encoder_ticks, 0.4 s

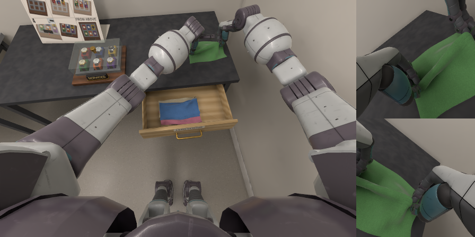R joints 58 29 -44 61 46 -55 6, 894 -269 891, 0 0 -100, 98 22 0, 0, tips 22 51 151, 30 70 153, 6 71 153. L joints 56 1 -48 58 9 -67 46, 855 -86 859, 0 -1 -100, -100 -5 0, 6, tips 23 -49 149, 30 -73 152, 6 -79 153. Torso joints 565. Base. Head 0 66. Camera 92 0 1522, 41 0 -91, 0 -100 0
2710,2379,1543,2743,2570,1427,2115,0,22,51,151,30,70,153,6,71,153,2688,2061,1497,2713,2154,1288,2573,6,23,-49,149,30,-73,152,6,-79,153,565,0,0,2048,2048,2798

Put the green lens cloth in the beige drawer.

2710,2379,1543,2743,2570,1427,2115,0,24,62,147,30,61,150,6,69,152,2687,2062,1497,2718,2154,1285,2574,1,23,-51,149,30,-69,152,6,-75,152,565,0,0,2048,2046,2798
